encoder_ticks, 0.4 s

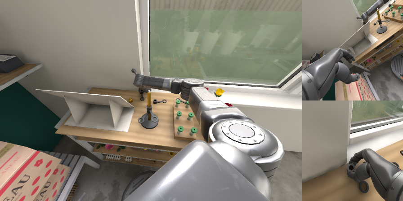R joints 65 41 -76 73 38 -78 134, 617 -351 36, 42 19 -89, 6 -98 -19, 22, tips 15 27 124, 24 64 126, 7 65 125, -10 40 60, -21 40 54. L joints 132 82 -90 118 119 -86 0, 313 300 401, 0 0 -100, -71 71 0, 46, tips 15 -16 124, 24 -77 126, 6 -77 125, -10 -40 66, -22 -39 60. Torso joints 377. Base. Head -35 47. Camera 58 -46 590, 56 -40 -73, -58 -82 0
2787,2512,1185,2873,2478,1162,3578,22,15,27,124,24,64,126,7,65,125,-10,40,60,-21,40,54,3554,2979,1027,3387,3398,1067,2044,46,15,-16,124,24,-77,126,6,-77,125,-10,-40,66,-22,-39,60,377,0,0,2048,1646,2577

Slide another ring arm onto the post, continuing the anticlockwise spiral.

2833,2616,1194,3028,2531,1120,3520,8,17,47,118,22,54,123,6,55,121,-10,41,57,-21,41,53,3555,2979,1028,3386,3398,1065,2043,46,15,-16,125,24,-77,126,6,-78,126,-10,-40,66,-21,-39,60,376,0,0,2048,1646,2577
